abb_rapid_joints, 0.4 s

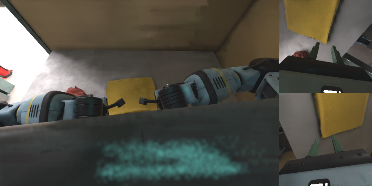R joints 86 37 -98 137 47 -93 7, 324 -123 893, 30 -1 -96, 95 8 29, 40. L joints 71 37 -84 139 42 -103 9, 312 124 896, 29 2 -96, -95 -7 -30, 40. Torso joints 476. Base. Camera 131 -8 1380, 49 -6 -87, -11 -99 0
T_ROB_R: MoveAbsJ [85.9,36.7,-97.8,137.3,46.9,-92.9,7.4], vmax, fine, tool0;
T_ROB_R: g_MoveTo 40.0;
T_ROB_L: MoveAbsJ [71.4,36.5,-84.2,139.3,42.0,-103.4,8.9], vmax, fine, tool0;
T_ROB_L: g_MoveTo 39.7;
Set_torso [476.4];
Set_base [0.0,0.0,0.0];

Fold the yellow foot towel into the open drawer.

T_ROB_R: MoveAbsJ [93.7,32.7,-94.5,115.8,67.4,-83.2,-29.8], vmax, fine, tool0;
T_ROB_R: g_MoveTo 44.0;
T_ROB_L: MoveAbsJ [77.2,32.8,-82.4,131.8,58.2,-101.4,29.0], vmax, fine, tool0;
T_ROB_L: g_MoveTo 42.7;
Set_base [0.0,0.2,0.0];
